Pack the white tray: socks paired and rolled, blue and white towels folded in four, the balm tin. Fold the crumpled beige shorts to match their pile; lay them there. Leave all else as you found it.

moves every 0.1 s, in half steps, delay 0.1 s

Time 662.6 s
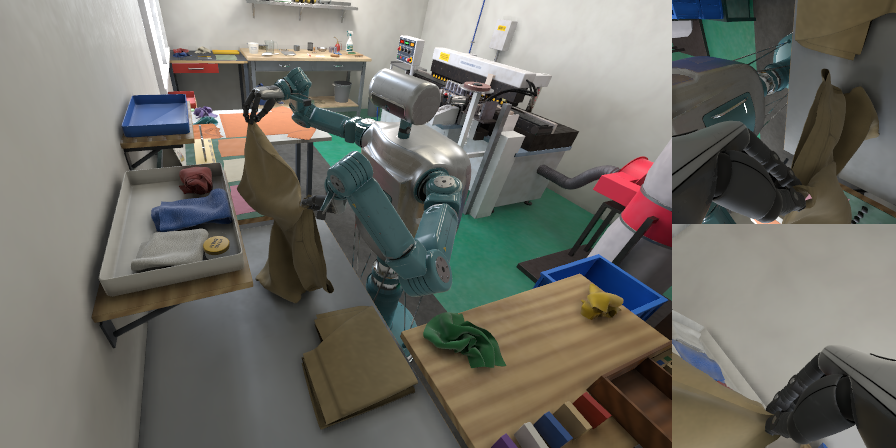C537 R438591503454579460446439442000t514537625i521549625m505552626e474613594 L490612419425542551435436458000t516465625i521450626m505453626e557624373

R511484505497500502500 L504490502
R514478507498500504500 L506486506
R515476509498502504500 L506484506
R517474508498502504500 L508482504
R520472508495500503500 L508480504
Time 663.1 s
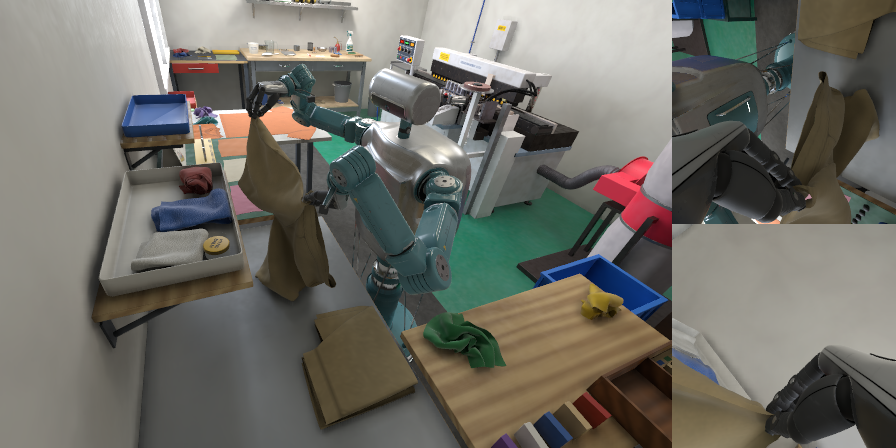C537 R441586504451577458448436444000t514537625i521549625m505552626e474611595 L492609420425542551435436458000t516465625i521450626m505453626e556622374

R521468510495500503500 L509478506
R522466512496500505500 L510476508
R524466511496500505500 L510474508
R525464512496502505500 L510474508
R525462512496502505500 L510474508e497480499
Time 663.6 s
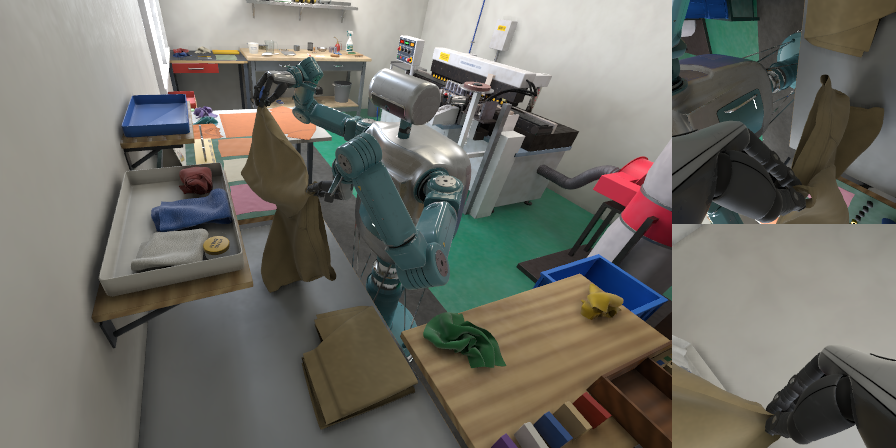C537 R447577507448573456450432447000t514537625i521549625m505552626e475607595 L494603422425542551435436458000t516465625i521450626m505453626e554618374

R525462512496500505500 L510474508e505476497
R525462512496500505500 L510474508e509474496
R527462511493500504500 L510474508e508476497
R527464511493502504500 L512474507
R524464511496502505500 L510474508
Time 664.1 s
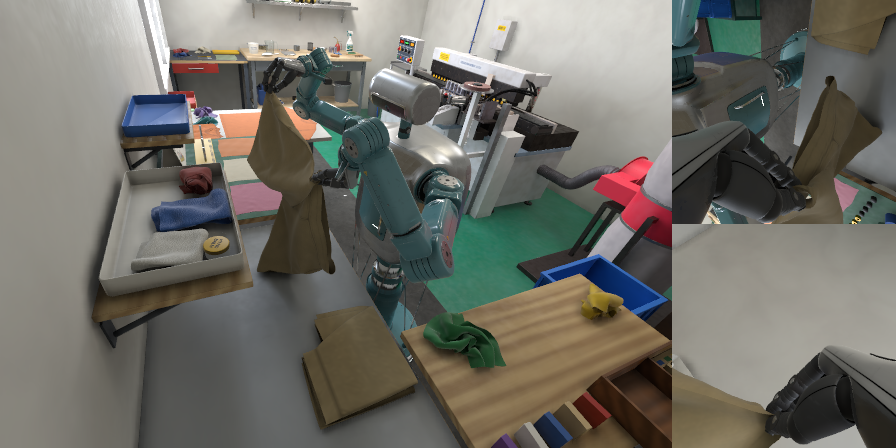C537 R454567510444568453453427451000t514537625i521549625m505552626e475603595 L497596424425542551436436458000t516465625i521450626m505453626e555612374

R524464511496500505500 L510476508
R522466512496500505500 L510478508
R522468512496502505500 L509478506
R521470510496502505500 L509478506
R517472508 L508480504
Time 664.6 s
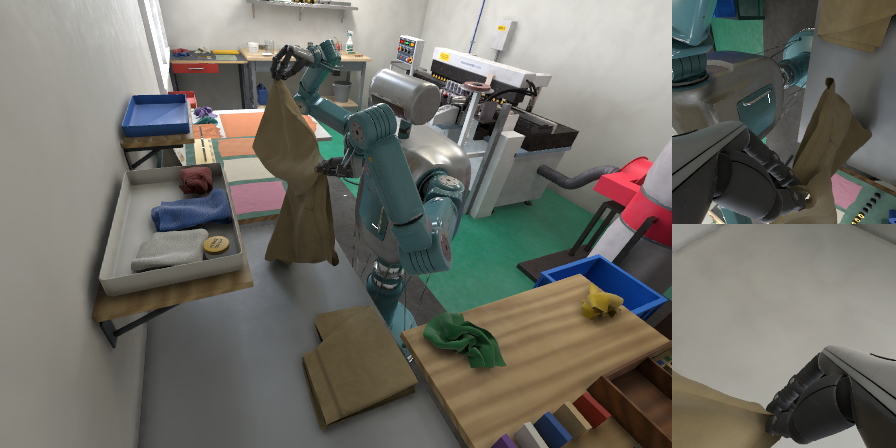C537 R460558513441564451456423454000t514537625i521549625m505552626e476598594 L499590426425542551435436458000t516465625i521450626m505453626e553608375

R515474509497500502500 L506482506
R514478507497500502500 L505484504
R513482506497500502500 L505488504
R507490503
R503496501
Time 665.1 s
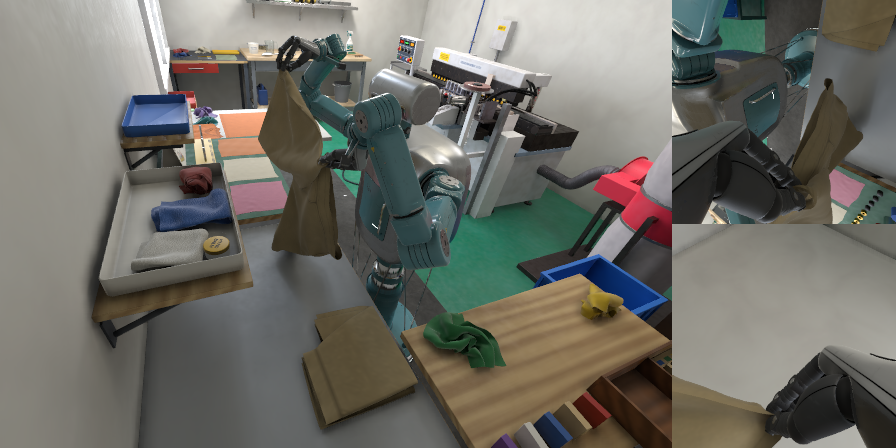C537 R463552514440562449457421455000t514537625i521549625m505552626e476595593 L501586427425542551435436458000t516465625i521450626m505453626e552606375

L500498500
hold
hold
hold
hold
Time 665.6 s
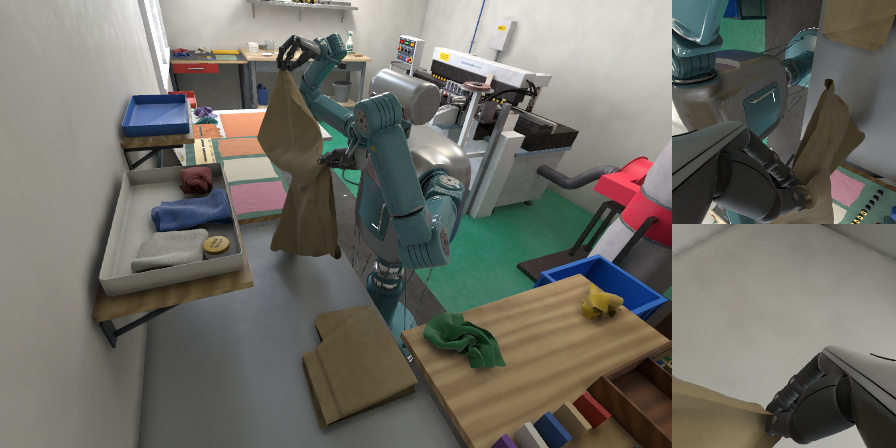C537 R463552514440562449457421455000t514537625i521549625m505552626e476595593 L501586427425542551435436458000t516465625i521450626m505453626e552606375

hold
hold
hold
hold
hold
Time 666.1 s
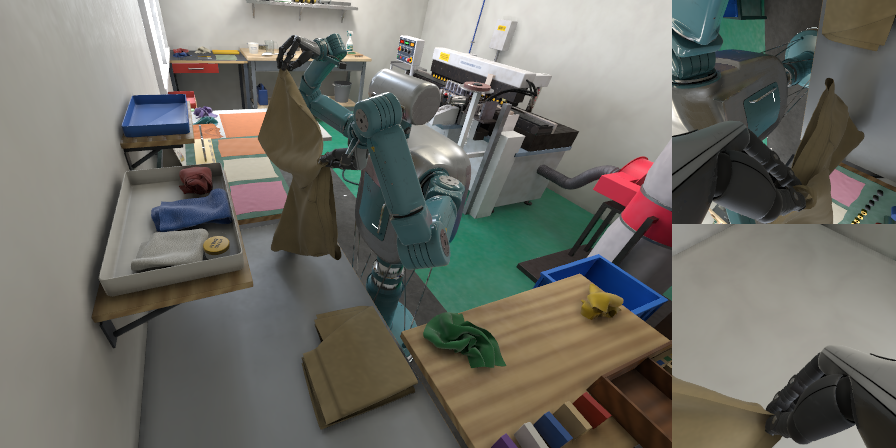C537 R463552514440562449457421455000t514537625i521549625m505552626e476595593 L500586427425542551435436458000t516465625i521450626m505453626e552606375

hold
hold
R518500509502498499500 L514500507
R537500519503498498500 L528502513
R543502522503498498500 L534502516
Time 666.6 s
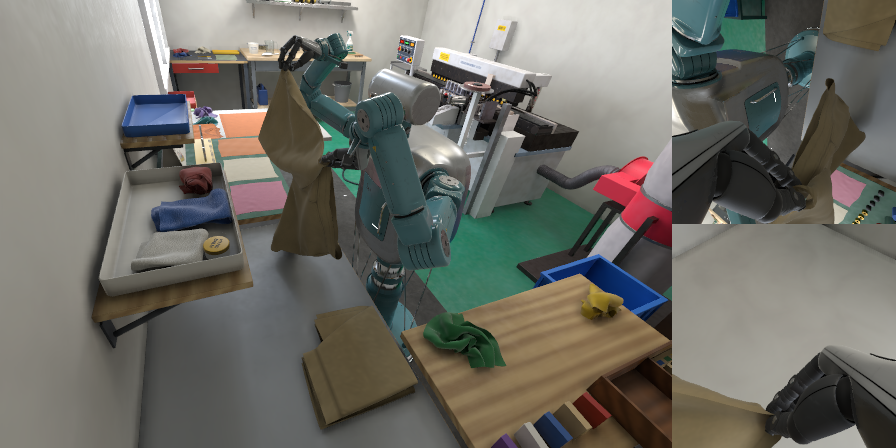C537 R466553516441563450457422454000t514537625i521549625m505552626e477594594 L503586429425542551436436458000t516465625i521450626m505453626e553606375

R540504521503498498500 L532504515
R533506517502496496500 L526506514
R529508515502496496500 L525508512
R525510512504496495500 L524508511e519502492
R521510510 L523508509
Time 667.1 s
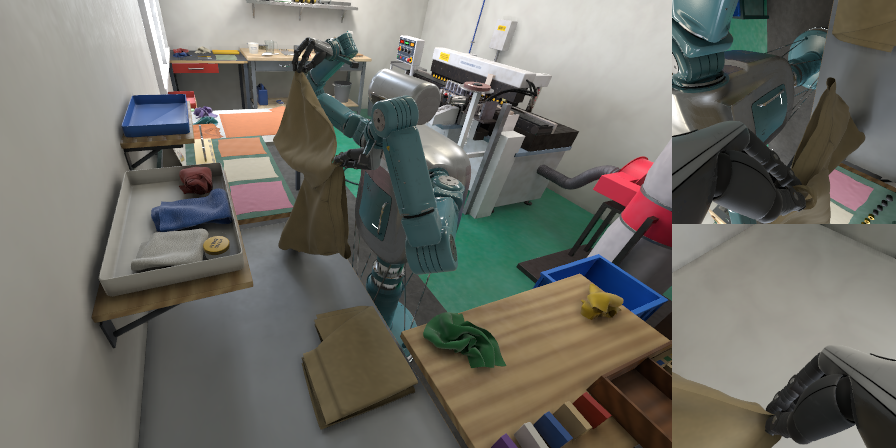C537 R475555520444566450456425451000t514537625i521549625m505552626e479593597 L510588433425542551436436458000t516465625i521450626m505453626e557607373

R515510509502498496500 L518510509
R512512507504496495500 L514512507
R508514504505496497500 L509510503
R504514502505498497500 L506510501
R500514500 L503512501
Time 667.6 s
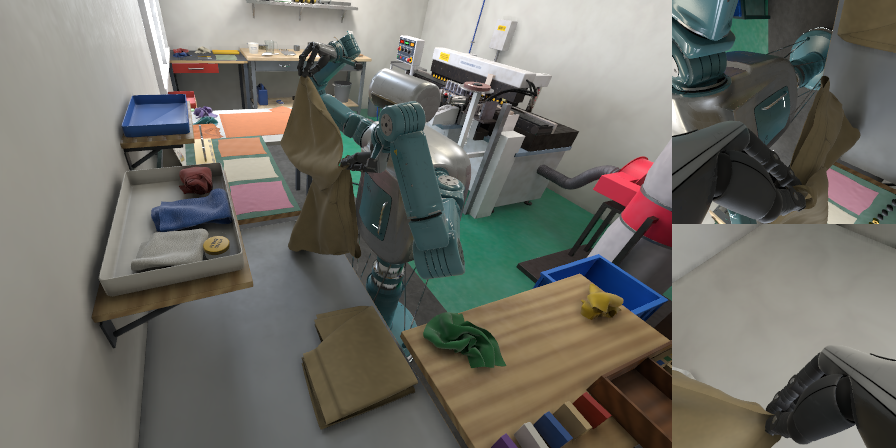C537 R478558522447569450455428447000t514537625i521549625m505552626e480594598 L514591434425542551436436458000t516465625i521450626m505453626e560609372

R493516497502500496500 L500516500
R486520493502500496500 L499518498
R481524489502500496500 L499522498
R476528485503502498500 L498524497
R470530484503502498500e499518506 L495526496
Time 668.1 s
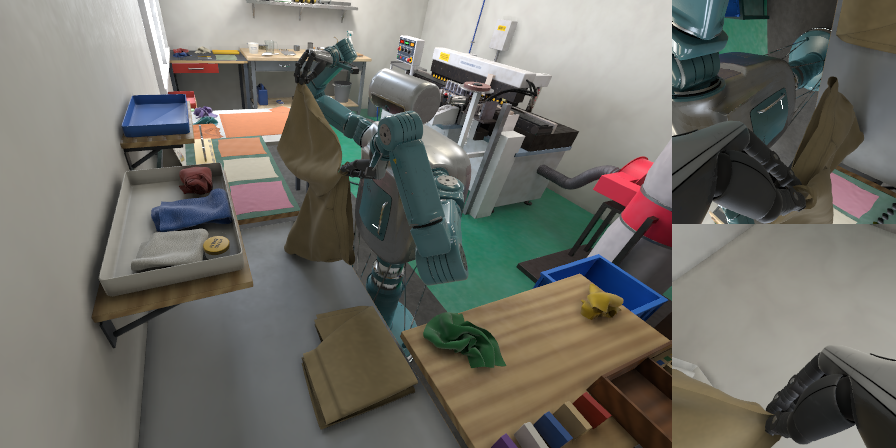C537 R475564520449572452453430446000t514538625i521549625m505552626e480596599 L514596434425542551435436458000t516465625i521450626m505453626e562612371

R466532482502502496500e499520506 L495528496
R463534481502502496500 L495530496e520516494
R462534479 L494532494
R462534479503500498500 L494534494
R461536480 L494534494
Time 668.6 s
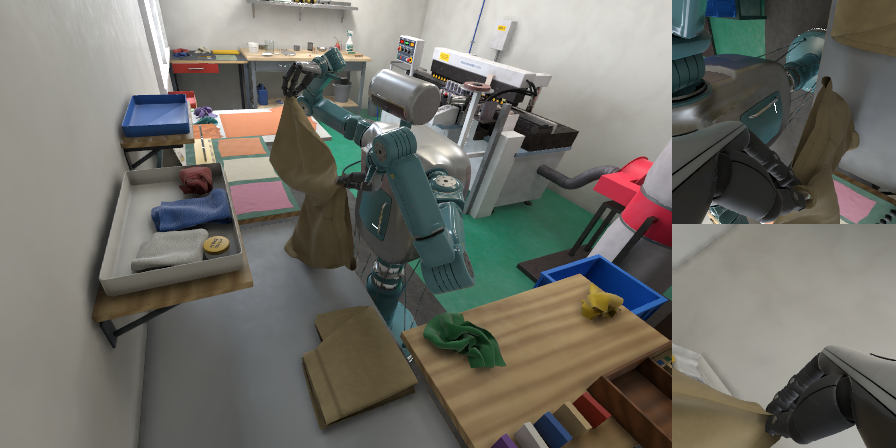C537 R466573515451574454450433445000t514538625i521549625m505552626e479602600 L512604433425542551435436458000t516464625i521450626m505453626e566616370

R461536480502502496500 L491532494
R465536483502502496500 L491532494
R467536483503502498500 L493532493
R470534487503502498500 L490532492504496495500
R472534487502504496500 L487532492506494491500
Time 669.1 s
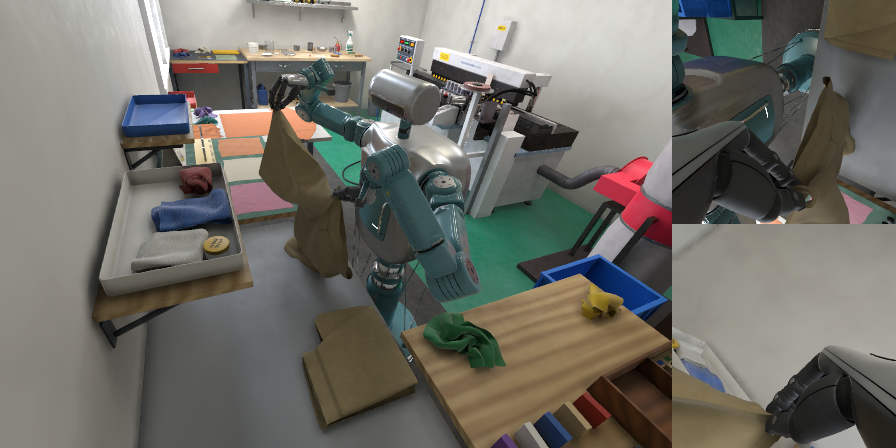C537 R456583510452577457448436444000t514538625i521549625m505552626e477608599 L510613431425542551435436458000t516464625i521450626m505453626e570622369

R470532487502504496500 L482532491508492490500
R470534487502504496500 L479532490509492489500
R470536487502504496500 L478534488509492489500
R472536487502504496500 L475536488509494489500e506512501
R473536489502504496500 L474534486509492489500
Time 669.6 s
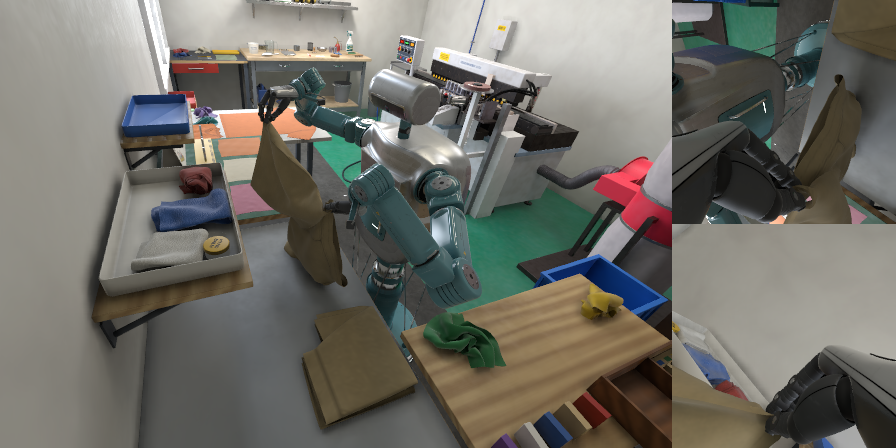C537 R447593506454580461443440444000t514537625i521549625m505552626e476613597 L504623428426546550432448448000t516464625i521450626m505453626e572627370

R473534489503504498500 L473534484508492487500
R473536489502504496500 L471536485509492489500
R473538489502504496500 L471536488508492490500
R476538492502504496500 L472534490508492490500
R478538493502504496500 L473532489509492489500
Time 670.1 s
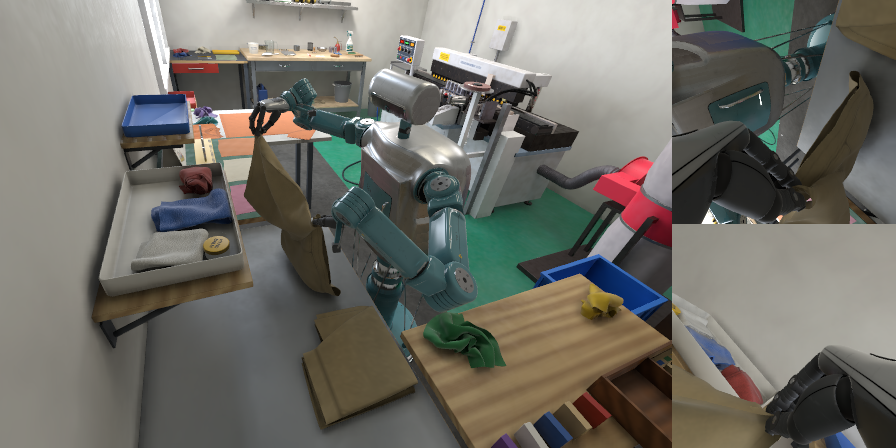C537 R440603504456582465439443445000t514537625i521549625m505552626e475617596 L496632425428549549432460439000t516464625i522450626m505453626e570631371

R479538494502504496500 L475534488507492488500
R481540493 L475532488505490489500
R482538495502504499500 L475532490505488489500
R483540497502504499500 L476532492505488489500
R482542495502504496500 L476532489505490489500
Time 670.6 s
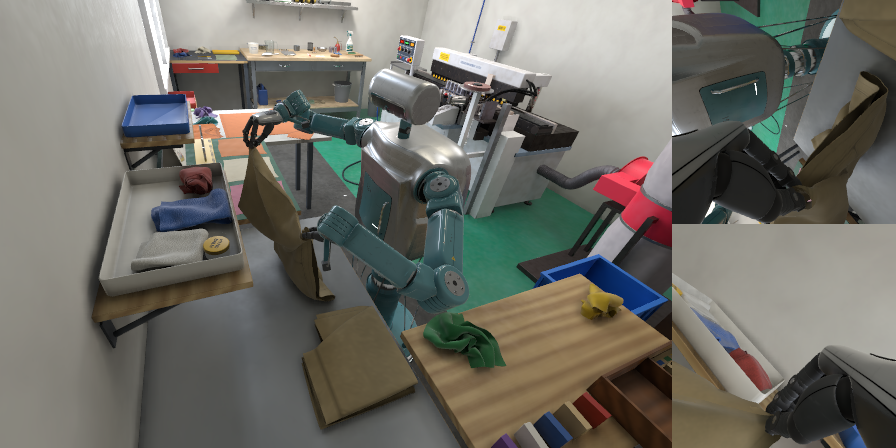C537 R436614502456584467436446446000t514537625i521549625m505552626e475622595 L489641422429554545434471431000t516464625i522450626m505453626e568635372

R482542495502504496500 L476532489503490491500
R485540496501504497500 L475532490503490491500
R486542497501504497500 L476530492505488489500
R486542497501504497500e503512501 L475532490505488489500
R488544496503504498500e502510503 L475532490505490489500
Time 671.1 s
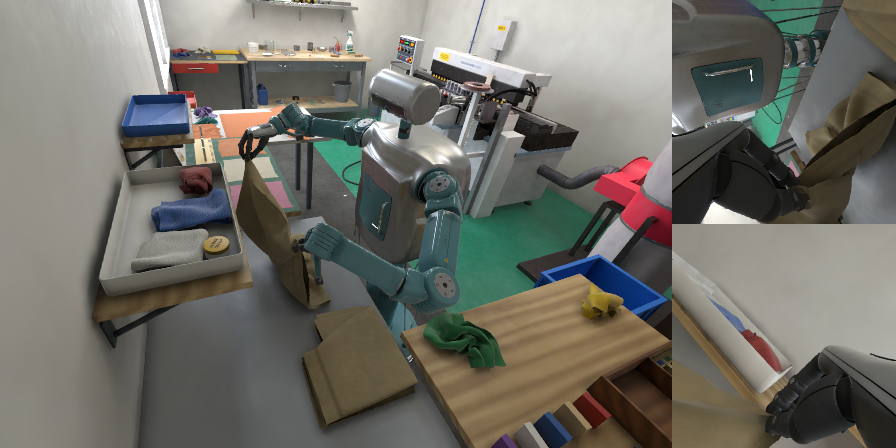C537 R431625501458586470432448448000t514537625i521549625m505552626e475626595 L482650419430559541439480424000t516464625i522450626m505453626e564639374

R488544496503504498500 L475530490505490489500
R489542498501504497500 L477528491503490491500
R494526499 L487518494
L496506498502496499500
hold
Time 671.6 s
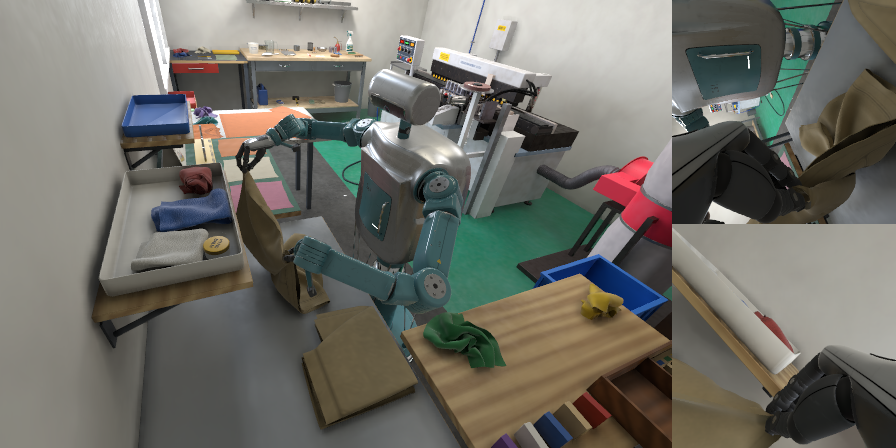C537 R429634500458586472430450449000t514537625i521549625m505552626e476629595 L478656417431562539442486419000t516464625i522450625m505453626e561641376

hold
hold
hold
hold
hold
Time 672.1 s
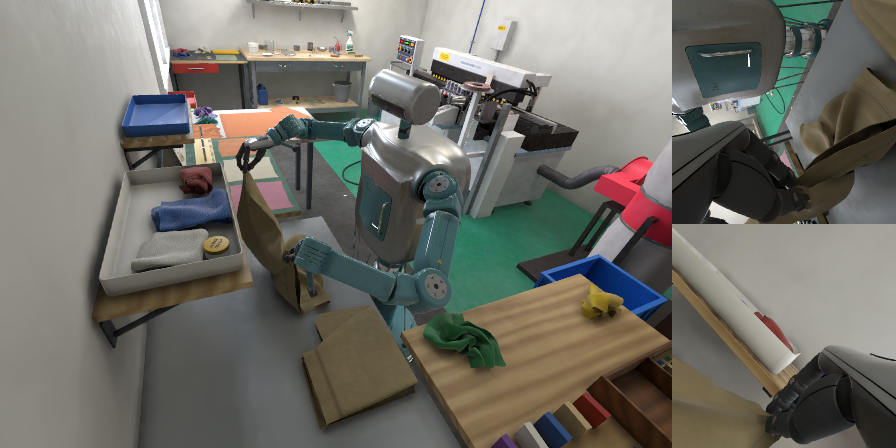C537 R429633500458586472430450449000t514537625i521549625m505552626e476629595 L478656417431561538443486419000t516464625i522450625m505453626e562641376

hold
hold
hold
hold
hold
